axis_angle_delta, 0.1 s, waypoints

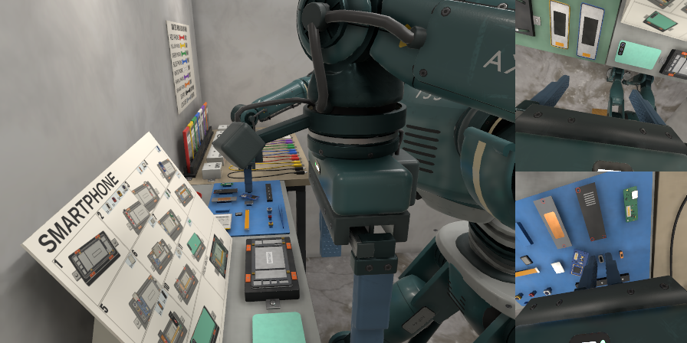R 403 -397 845, 0 0 -100, 0 -100 0, 16. L 301 315 1051, 0 0 -100, 0 -100 0, 110. Base. Camera 368 562 1248, 1 -94 -35, -100 1 -5

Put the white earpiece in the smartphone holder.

right position: 0.0 0.0 0.1; rotation: 0.97 0.24 -0.01 0.4; gripper: 1.2
left position: 0.0 -0.1 0.1
base: 0.0 0.0 0.0
